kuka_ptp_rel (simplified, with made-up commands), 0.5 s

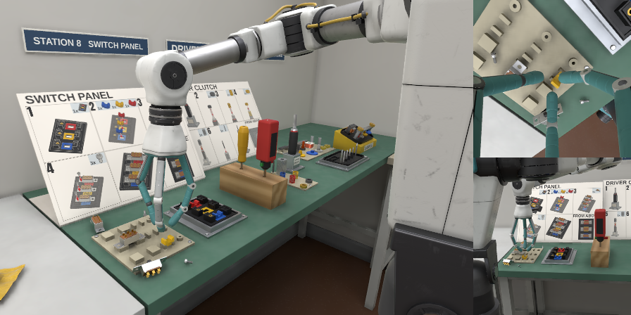R joints 89 36 -105 102 -95 71 61, 463 -62 55, 1 6 -100, -99 -10 -1, 23, tips 0 -19 198, 14 8 198, -16 9 199. Torso joints 375. Camera 32 340 377, 52 -80 -30, -83 -55 4

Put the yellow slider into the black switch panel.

PTP_REL {A1 -1.29, A2 6.02, A3 0.12, A4 3.06, A5 1.02, A6 -7.50, A7 -35.59}
GRIP(25.4)
SET_thumb({thumb_x 0.0, thumb_y -0.6, thumb_z 1.1})
SET_index({index_x 1.8, index_y 0.9, index_z 1.5})
SET_middle({middle_x -1.4, middle_y 0.9, middle_z 1.9})
